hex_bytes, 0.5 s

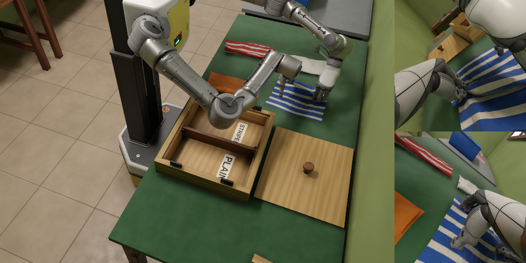R 400 1037 1113, 0 100 2, 43 -1 90, 84, tips 10 1 134, 25 101 135, 6 101 135, -12 102 131. L 533 1027 1037, -1 100 -1, 43 2 90, 0, tips 17 -40 136, 26 -52 135, 6 -52 136, -11 -52 131. Base. Camera 1064, 1 77 63, 100 -1 0

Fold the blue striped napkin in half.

8008098898008008002EE800800800800800800800800800800800800800800800800800800FFF800800800800800800800800800800800800800800800
